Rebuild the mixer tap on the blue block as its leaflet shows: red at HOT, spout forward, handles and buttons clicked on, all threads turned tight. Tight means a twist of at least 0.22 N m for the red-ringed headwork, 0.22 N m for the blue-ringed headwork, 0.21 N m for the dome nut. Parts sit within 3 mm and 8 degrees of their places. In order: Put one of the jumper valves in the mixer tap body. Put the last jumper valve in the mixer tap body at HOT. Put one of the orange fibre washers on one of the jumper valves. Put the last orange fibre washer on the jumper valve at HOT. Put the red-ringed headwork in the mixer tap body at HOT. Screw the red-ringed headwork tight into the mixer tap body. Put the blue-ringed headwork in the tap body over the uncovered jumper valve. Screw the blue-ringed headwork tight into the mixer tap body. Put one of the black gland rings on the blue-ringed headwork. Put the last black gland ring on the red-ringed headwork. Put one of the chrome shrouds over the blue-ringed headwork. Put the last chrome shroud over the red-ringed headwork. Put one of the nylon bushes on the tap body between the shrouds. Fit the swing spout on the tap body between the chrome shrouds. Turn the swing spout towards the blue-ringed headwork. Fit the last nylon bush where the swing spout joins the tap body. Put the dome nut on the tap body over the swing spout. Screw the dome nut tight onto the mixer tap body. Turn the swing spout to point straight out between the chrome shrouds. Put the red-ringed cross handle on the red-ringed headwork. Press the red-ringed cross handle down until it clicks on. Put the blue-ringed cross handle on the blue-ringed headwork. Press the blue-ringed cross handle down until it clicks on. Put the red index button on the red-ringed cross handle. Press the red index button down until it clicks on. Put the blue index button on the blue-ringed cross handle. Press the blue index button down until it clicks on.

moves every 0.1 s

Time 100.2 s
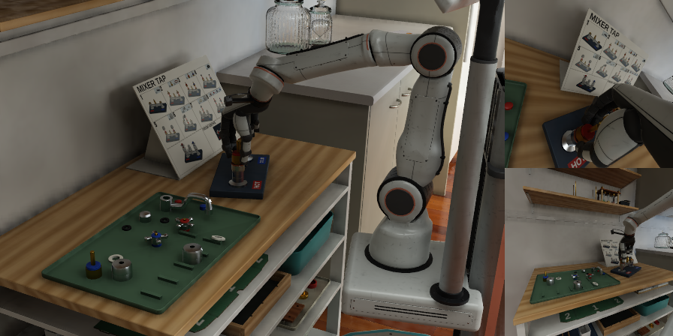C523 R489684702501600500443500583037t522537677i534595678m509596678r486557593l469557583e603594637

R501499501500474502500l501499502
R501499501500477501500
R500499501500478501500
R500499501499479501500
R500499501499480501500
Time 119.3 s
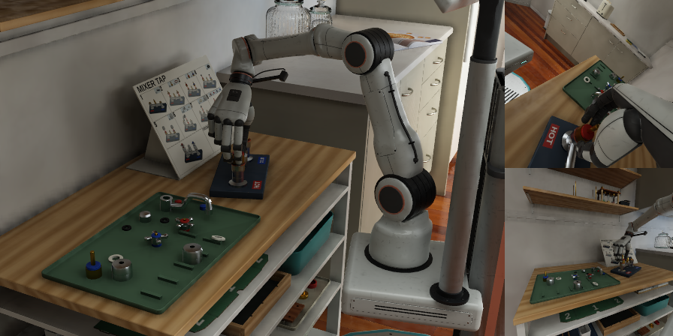C523 R490685702499600502477501403037t521537677i534596678m509595678r486557594l470556584e569601666

R500500499499484498500
R501500500499496499500
hold
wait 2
Rt500501500i500499500m500499500
Rt500505500i500496500m500496500
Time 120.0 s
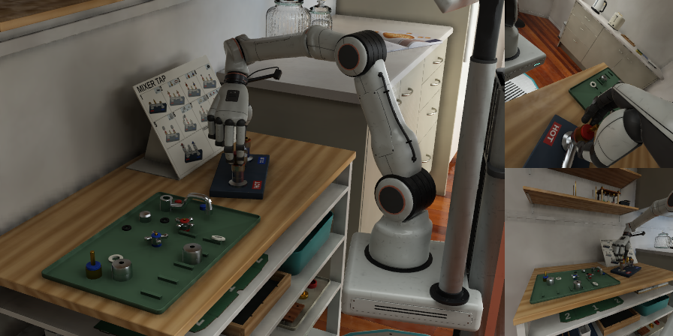C523 R490685702500600501485501401037t521537677i534596678m509595678r486557594l470556584e565603668

Ri500496500
R501499499500501500500t500499500i500495500m500496500
R501499499500503500500t500499500i500495500m500496500
R500499499500507500500i500495500m500496500
R500499500500518500500i500495500m500496500
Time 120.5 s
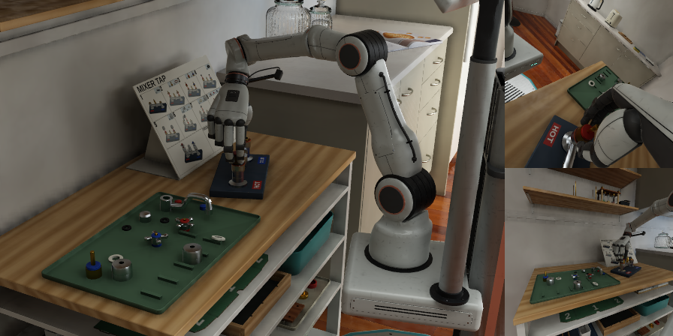C523 R490685702501600500480501402030t521537677i534589678m509589678r486557594l470556584e566603667

R501499500500530500500i500501500m500495500
R502499501501538501500t500503500i499499500m501500500
R501499501501542501500t501509498i499497499m500497498r500500499l500500499
R502499501501544501500t501515497i499493498m500495497r500500496l500500496
R502499501502544501500t502517495i498490497m499492496l501501496
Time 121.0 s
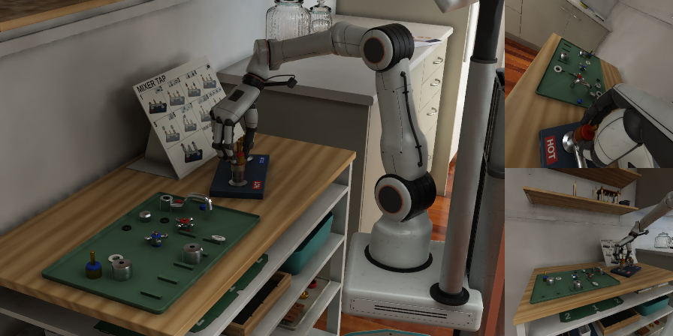C523 R489685702502600499421501438027t521540677i534588678m509588678r486557592l470556583e581596656

R502498500502542502500t502516496r500500496l501501496
R501498500502539502500r500500496l501501496
R501498501502535501500m500492497r500500496
R502498501502532501500r500501496l500501497
R502499500502529501500r500501496l500501497
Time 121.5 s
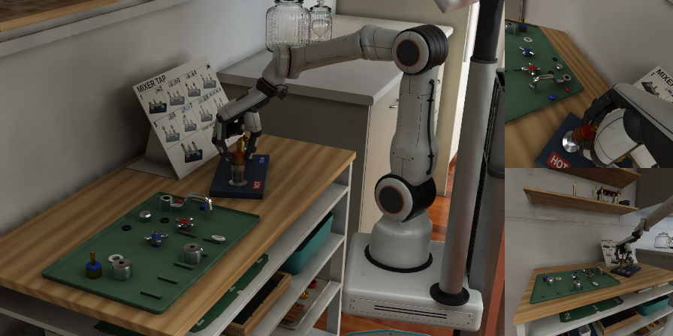C523 R489685703501600499400501504026t521541676i534588678m509588677r486557586l470557577e596594640

R502499500502527501500
R502499500502524500500r499501496l500501497
R502499500501522500500
R502499500501521500500
R502499500501520500500r500502498l500501499
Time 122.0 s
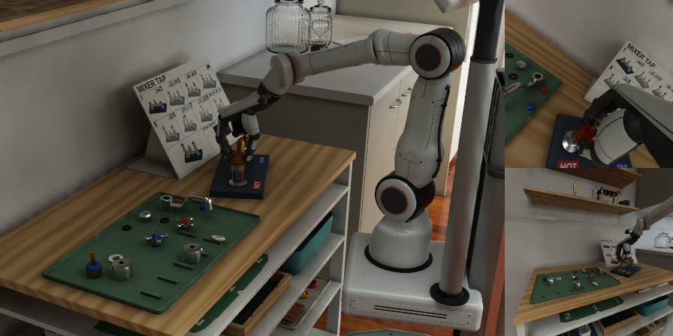C523 R489685703499600499412500547026t521541676i534589678m509588678r486558581l469559573e603594635

R501499500501520499500
R501499500501521499500
R502499500501522499500
R502499500501524499500
R502499500501528499500
